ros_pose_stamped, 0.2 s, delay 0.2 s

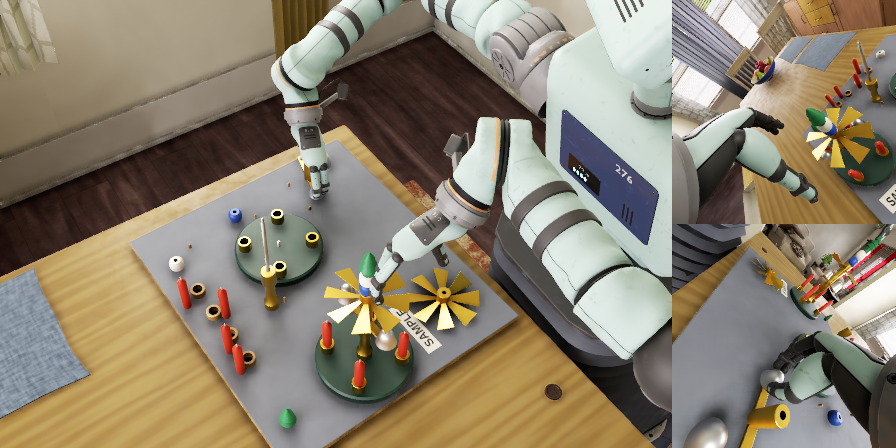R 392 -371 42, 0 3 -100, 34 94 3, 20, tips 11 23 104, 20 53 105, 6 57 106. L 467 15 273, 0 0 -100, -100 0 0, 81, tips 13 10 103, 18 -89 104, 3 -90 105. Camera 827 470 1049, -32 -56 -76, -87 49 0
right_pose: {position: {x: 0.3921, y: -0.3713, z: 0.0418}, orientation: {x: -0.173, y: -0.985, z: -0.016, w: 0.002}}
right_gripper: {position: 0.0196}
right_thumb: {thumb_x: 0.0113, thumb_y: 0.0226, thumb_z: 0.1040}
right_index: {index_x: 0.0202, index_y: 0.0530, index_z: 0.1051}
right_middle: {middle_x: 0.0058, middle_y: 0.0566, middle_z: 0.1058}
left_pose: {position: {x: 0.4669, y: 0.0155, z: 0.2730}, orientation: {x: -0.707, y: 0.707, z: 0.001, w: 0.000}}
left_gripper: {position: 0.0806}
left_thumb: {thumb_x: 0.0127, thumb_y: 0.0103, thumb_z: 0.1033}
left_index: {index_x: 0.0178, index_y: -0.0891, index_z: 0.1043}
left_middle: {middle_x: 0.0034, middle_y: -0.0895, middle_z: 0.1052}

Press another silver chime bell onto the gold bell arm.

right_pose: {position: {x: 0.3859, y: -0.3792, z: 0.0747}, orientation: {x: -0.167, y: -0.986, z: -0.013, w: 0.001}}
right_gripper: {position: 0.0348}
right_thumb: {thumb_x: 0.0118, thumb_y: 0.0151, thumb_z: 0.1040}
right_index: {index_x: 0.0202, index_y: 0.0620, index_z: 0.1051}
right_middle: {middle_x: 0.0058, middle_y: 0.0632, middle_z: 0.1058}
left_pose: {position: {x: 0.4671, y: 0.0155, z: 0.2728}, orientation: {x: -0.707, y: 0.707, z: 0.001, w: 0.000}}
